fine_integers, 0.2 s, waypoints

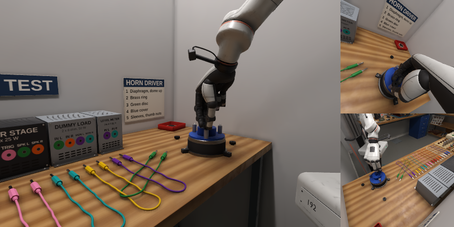R 324 -375 917, -1 1 -100, 22 -98 -1, 17, tips 21 47 176, 34 86 178, 8 86 178, -15 61 79, -31 60 72. Base. Camera 422 260 1038, 4 -99 -14, -100 -4 0
32357,-37534,91698,-31165,-3455,109,1702,2074,4743,17613,3360,8586,17765,846,8563,17799,-1469,6120,7937,-3135,5971,7225,0,0,0

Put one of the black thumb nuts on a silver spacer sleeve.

32452,-37518,91632,-31222,2173,94,233,2074,5843,17313,3260,8086,17565,846,7963,17499,-1504,6172,7896,-3069,5962,7225,3,9,4
